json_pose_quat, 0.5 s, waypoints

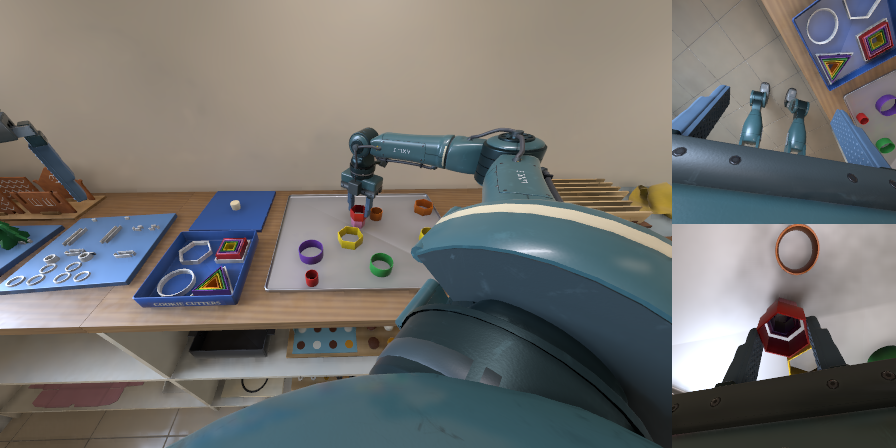R 428 -514 65, 0 -1 -100, -99 -14 0, 47. L 511 57 323, 0 0 -100, 0 -100 0, 110. Base. Head -46 40. Camera 89 -61 479, 53 -55 -64, -72 -70 0
{"right": {"position": [0.428, -0.514, 0.065], "rotation": [0.003, 0.755, -0.656, 0.001], "gripper": 0.047}, "left": {"position": [0.511, 0.057, 0.323], "rotation": [0.000, 1.000, 0.000, 0.000], "gripper": 0.110}, "base": [0.000, 0.000, 0.000], "head": [-0.799, 0.700]}

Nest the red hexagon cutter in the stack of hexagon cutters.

{"right": {"position": [0.428, -0.513, 0.032], "gripper": 0.044}, "head": [-0.791, 0.700]}
